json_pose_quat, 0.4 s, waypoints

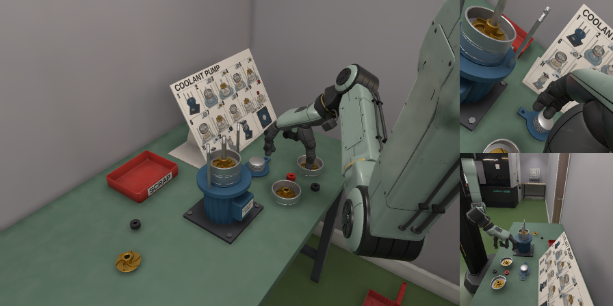R 424 -343 151, 0 -1 -100, 100 7 0, 96, tips 19 -1 149, 31 113 150, 8 113 150, -13 49 79. Camera 85 327 678, 51 -63 -58, -77 -63 1
{"arm": {"position": [0.424, -0.343, 0.151], "rotation": [0.003, 0.683, 0.730, -0.002], "gripper": 0.096, "thumb": [0.019, -0.001, 0.149], "index": [0.031, 0.113, 0.150], "middle": [0.008, 0.113, 0.150], "ring": [-0.013, 0.049, 0.079]}}

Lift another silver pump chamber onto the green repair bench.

{"arm": {"position": [0.457, -0.287, 0.276], "rotation": [-0.001, 0.683, 0.731, -0.001], "gripper": 0.095, "index": [0.030, 0.113, 0.150], "ring": [-0.013, 0.048, 0.079]}}
